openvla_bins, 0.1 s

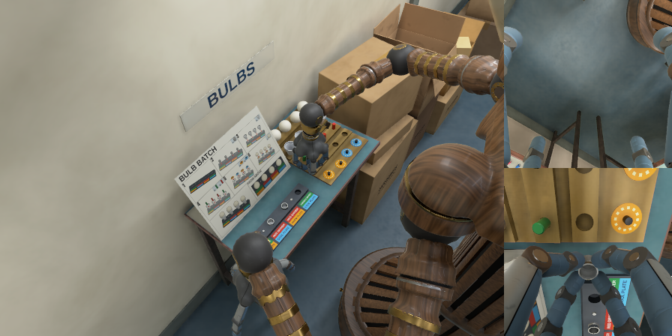R 234 -8 1443, 11 61 78, 8 78 -62, 20, tips 0 -19 178, 20 0 178, 0 20 178, -19 0 178. L 34 345 949, 12 61 78, 66 -63 40, 195, tips 0 110 179, 110 0 179, 0 -110 179, -110 0 179. Base. Camera 1219, -11 -61 -78

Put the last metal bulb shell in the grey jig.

118 140 120 128 128 128 6 128 128 128 128 128 128 128 128 128 128 128 128 128 128 128 128 128 128 255 128 128 128 128 128 128 128 128 128 128 128 128 128 128 128
